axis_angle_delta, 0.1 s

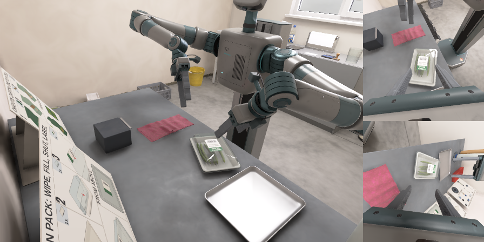R 522 115 163, 27 65 -71, 28 65 70, 80. L 522 366 153, -10 -57 -81, -99 17 0, 79. Base. Camera 1045 778 567, -52 -68 -51, -81 59 4

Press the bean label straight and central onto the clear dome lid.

right position: 0.0 0.0 0.0
left position: 0.0 0.2 0.1; rotation: 0.82 0.51 -0.27 0.3
base: 0.0 0.0 0.0
